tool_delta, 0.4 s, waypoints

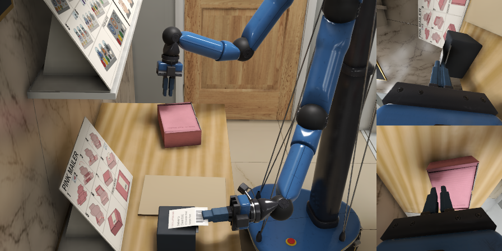R -75 924 1706, -8 97 -23, 98 12 17, 12. L 60 972 1050, -99 0 -17, 0 100 0, 0. Base. Camera 1061, 0 53 85, 100 -1 0

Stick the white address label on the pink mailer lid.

R500501499500499500500 L549460492500500499499 B500500500
